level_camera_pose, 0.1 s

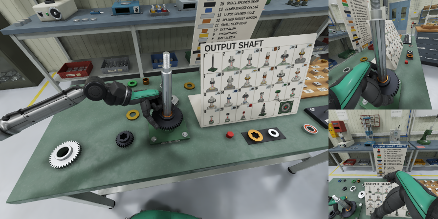R 300 -30 279, -61 79 7, 11 0 99, 96, tips 15 -12 123, 21 106 124, 4 106 125, -13 107 122, -28 104 102. L -10 339 267, 49 82 -30, -66 12 -75, 49, tips 16 -4 124, 14 -92 125, 7 -45 63, -10 -43 56, -22 -42 51. Base. Camera 431, -2 75 66, 100 3 0
R575492320439579507511500599096t500500500i500500500m500500500r500500500l500500500 L497585317549582470434512425049t500500500i500500500m500500500r500500500l500500500 B500500500

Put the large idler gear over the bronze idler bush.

L497585317549582470434513426049t500501500i500499500
